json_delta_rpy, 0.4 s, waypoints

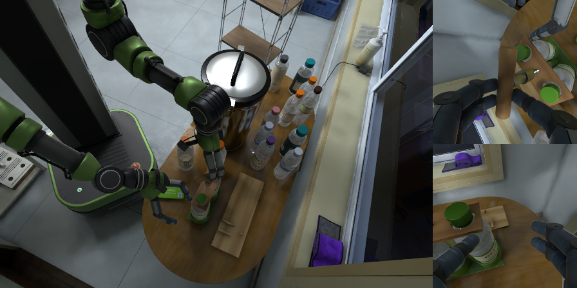R 530 222 649, 71 39 -58, 48 -88 0, 65, tips 0 -42 145, 12 41 147, -12 41 146. L 506 343 756, 61 -10 -79, -78 12 -61, 13, tips 0 15 144, 12 -15 146, -12 -15 146. Base. Camera 717 173 1435, -38 29 -88, 46 88 9

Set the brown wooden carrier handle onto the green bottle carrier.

{"right": {"position": {"x": -0.1, "y": 0.0, "z": -0.1}, "rotation": {"roll": 0.0, "pitch": 0.1, "yaw": 0.0}, "thumb": {"thumb_x": 0.0, "thumb_y": -0.3, "thumb_z": 0.0}, "middle": {"middle_x": 0.0, "middle_y": 0.3, "middle_z": 0.0}}, "left": {"position": {"x": -0.5, "y": 0.9, "z": -4.8}, "rotation": {"roll": -1.2, "pitch": -1.0, "yaw": 0.0}, "grip": 0.00, "thumb": {"thumb_x": 0.0, "thumb_y": -23.1, "thumb_z": -11.1}, "index": {"index_x": 0.0, "index_y": 21.8, "index_z": -9.9}, "middle": {"middle_x": 0.0, "middle_y": 21.9, "middle_z": -10.0}}}
